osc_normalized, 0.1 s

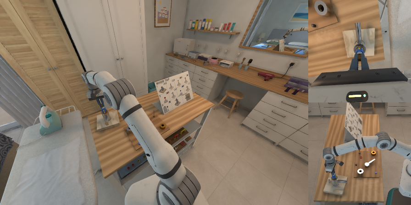R 678 281 183, 0 0 -100, -6 100 0, 8. Base. Camera 4 120 683, 72 -27 -64, -35 -94 0

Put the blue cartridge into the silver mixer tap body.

[0.000, -0.006, -0.031, 0.000, 0.000, 0.000, 0.99, 0.000, 0.000, 0.000]
